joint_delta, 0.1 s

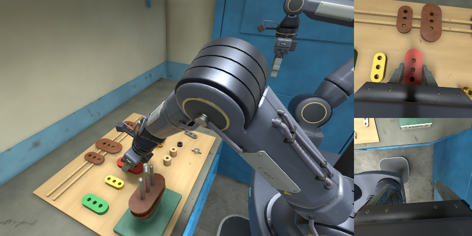R joints -3 -30 -3 113 -22 97 -2, 199 -320 288, 0 0 -100, 0 -100 0, 110. L joints -1 42 8 101 -76 26 -113, 585 155 28, 50 0 -87, -1 -100 0, 43. Torso joints 500. Base. Camera 250 502 534, 34 -76 -56, -91 -42 2

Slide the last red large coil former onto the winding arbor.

L498491505501512512498490 B500500500
